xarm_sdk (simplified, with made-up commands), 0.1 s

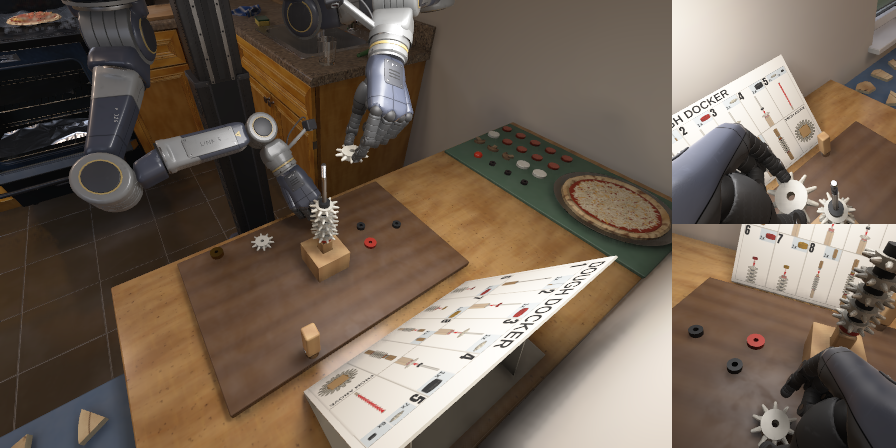R 406 51 59, 5 40 -92, 99 -13 0, 30, tips 15 15 124, 15 78 126, 7 43 74, -10 40 66, -21 39 60. L 537 38 314, -12 -36 -93, -95 32 0, 18, tips 15 -22 125, 15 -65 126, 7 -45 63, -10 -42 56, -22 -42 51. Base. Camera 878 -225 584, -57 39 -72, 55 84 2
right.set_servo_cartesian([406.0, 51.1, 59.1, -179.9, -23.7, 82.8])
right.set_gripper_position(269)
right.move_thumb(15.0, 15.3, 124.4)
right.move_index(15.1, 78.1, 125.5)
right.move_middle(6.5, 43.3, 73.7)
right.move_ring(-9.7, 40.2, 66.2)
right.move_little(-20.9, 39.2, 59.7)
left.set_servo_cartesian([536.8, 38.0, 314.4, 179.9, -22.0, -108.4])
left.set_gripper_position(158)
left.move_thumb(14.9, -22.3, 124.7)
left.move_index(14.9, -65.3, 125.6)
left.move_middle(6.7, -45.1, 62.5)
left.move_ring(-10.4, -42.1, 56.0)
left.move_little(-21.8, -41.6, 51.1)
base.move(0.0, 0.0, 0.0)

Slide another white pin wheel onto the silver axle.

right.set_servo_cartesian([406.1, 52.4, 49.2, -180.0, -23.8, 82.9])
right.set_gripper_position(272)
right.move_thumb(15.1, 14.8, 124.4)
right.move_index(15.2, 78.4, 125.5)
right.move_middle(6.6, 43.3, 73.8)
right.move_ring(-10.5, 40.2, 65.8)
right.move_little(-21.4, 39.3, 59.8)
left.set_servo_cartesian([533.5, 28.3, 316.6, 179.8, -22.1, -108.4])
left.set_gripper_position(24)
left.move_thumb(15.8, -36.5, 121.8)
left.move_index(16.7, -52.4, 122.0)
left.move_middle(6.6, -44.4, 63.1)
left.move_ring(-10.7, -42.3, 55.8)
left.move_little(-21.3, -41.4, 51.2)
